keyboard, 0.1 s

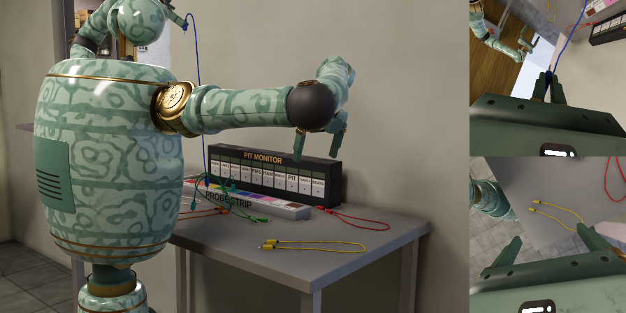R 202 229 1303, -16 96 25, 84 0 54, 110. L -153 -111 1593, 76 57 -31, 28 14 95, 11. Base. Camera 1311, 0 18 98, 100 0 0

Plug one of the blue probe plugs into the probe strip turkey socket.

L> d4 r13 w4 i1 q1 l1 x11
